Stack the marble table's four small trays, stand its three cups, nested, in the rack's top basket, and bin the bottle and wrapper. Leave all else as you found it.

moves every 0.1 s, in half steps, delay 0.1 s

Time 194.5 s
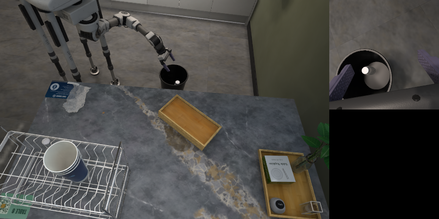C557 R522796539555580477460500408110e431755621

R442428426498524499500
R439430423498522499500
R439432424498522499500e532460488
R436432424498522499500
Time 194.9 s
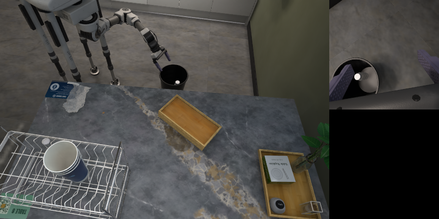C557 R509782524551580467446500416110e435748621

R436432424498522499500
R433434425498522499500
R431436423498522499500
R431438423498522499500
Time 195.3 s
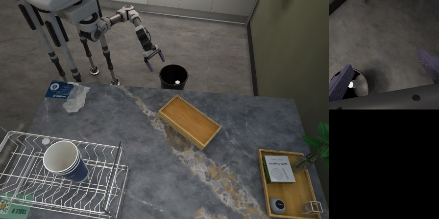C557 R496768508546579459433501425110e442740617

R431438423498522499500
R429440424497522501500
R427440426497522501500
R426442424498522499500
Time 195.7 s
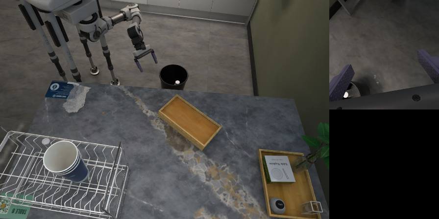C557 R482755493540578452423500436110e453732609

R425442426498522499500
R423444425498522499500
R423444425496522499500
R420444425496522499500
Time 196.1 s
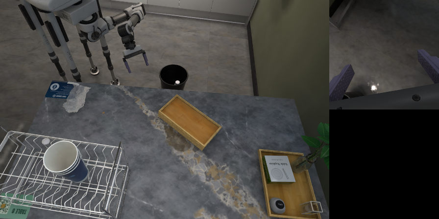C557 R466744478533578446414500449110e463722596

R421446428496522499500
R418448429498522499500
R416448428497524498500
R415448429496524499500
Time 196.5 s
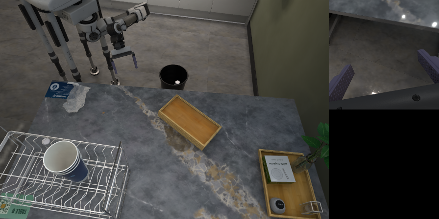C557 R450733464524576440407500463110e470711579

R414452431496524499500
R414454431496524499500
R411454431496524499500
R407456434494524501500
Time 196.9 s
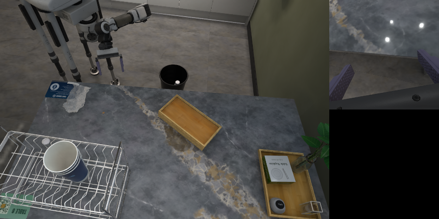C557 R432723449515575435402501479110e473701560

R405456437494524501500
R404460438494526501500e487474406
R403462440496528499500e490498391
R408468446494526501500e488508397
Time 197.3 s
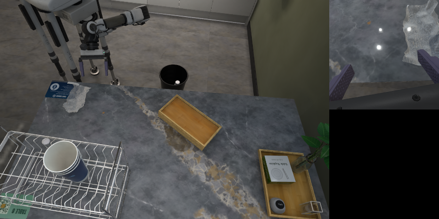C557 R413714436503573431400500496110e471694541

R418472453494522501500e483500415
R438478467494518501500
R455486476496512499500
R479494488497506501500
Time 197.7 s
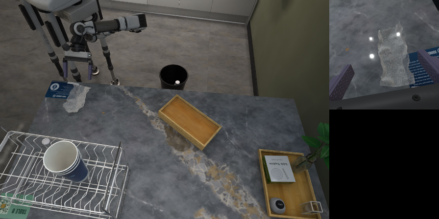C557 R396708427491570429401500512110e468693523

R491498496
hold
hold
R499514494
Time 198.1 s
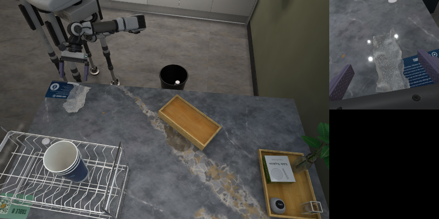C557 R393707425489570429401500515110e467693521

R497530491
R493550483
R492564477
R491570474
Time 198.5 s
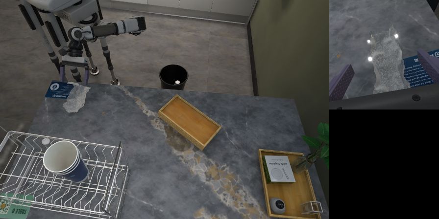C557 R392714423489569429401500515110e467694519

R493568475
R495556479
R495546482
R496540485
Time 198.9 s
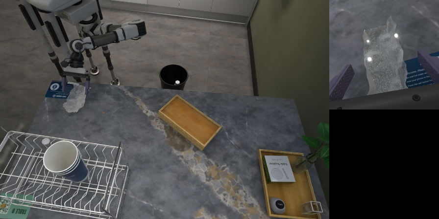C557 R391727418489570429401500515110e468699515

R497538483
R499534484
R499528487
R497518493501500498500
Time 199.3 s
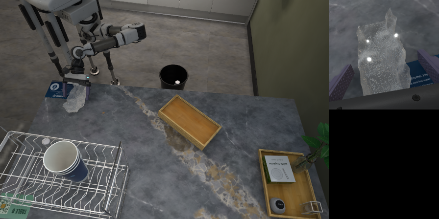C557 R390734415489569429401500515110e468702512

hold
R500500500
hold
hold
hold
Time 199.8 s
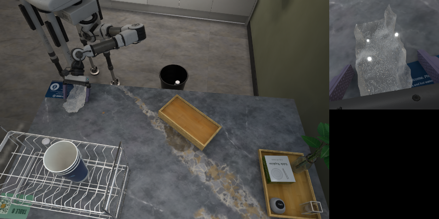C557 R390736414489570429401500515110e467702511

R500500500500500500460
R500500500500500500460
R500500500500500500460
hold
R500500500500500500460
R500500500500500500460
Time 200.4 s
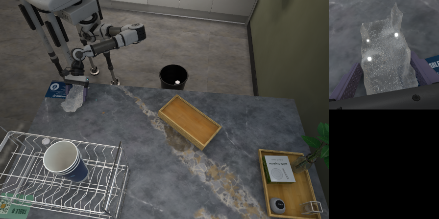C557 R390736414489570429401500515073e467702511

R500500500500500500490
R500500500500500500490
R500500500500500500490
R500500500500500500490
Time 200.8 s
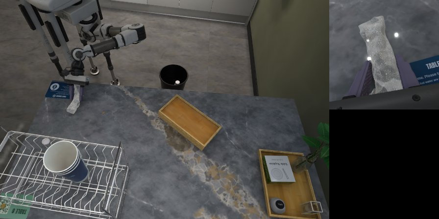C557 R390736414489570429401500515040e467702511

R500500500500500500490
R500502500500500500490
R500502500500500500490
R500502500500500500490
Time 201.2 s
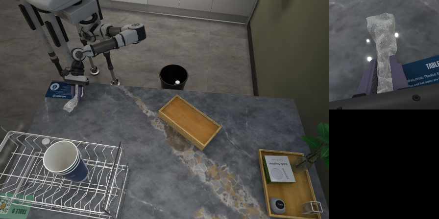C557 R390736414489570429401500515019e467702511

hold
hold
R500500500500500500494
R500500500500500500494
